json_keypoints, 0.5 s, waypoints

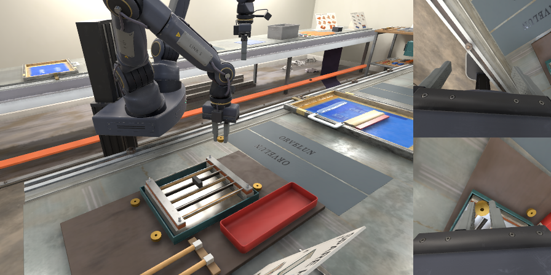R 375 -307 126, 0 0 -100, 97 -23 0, 24. L 442 57 330, 0 0 -100, 0 -100 0, 110. Base. Camera 440 -1064 544, -13 87 -48, 99 13 -3
{"right": {"points": [375.7, -307.4, 246.1, 354.0, -301.9, 126.2, 396.9, -311.9, 126.0]}, "left": {"points": [442.2, 57.1, 450.3, 442.0, -7.7, 330.2, 442.0, 122.3, 330.4]}, "base": [0.0, 0.0, 0.000]}

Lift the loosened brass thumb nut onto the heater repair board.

{"right": {"points": [388.5, -297.2, 187.9, 382.4, -289.4, 67.9, 395.7, -304.4, 67.9]}, "left": {"points": [442.1, 57.3, 450.4, 441.9, -7.6, 330.4, 441.9, 122.4, 330.4]}}
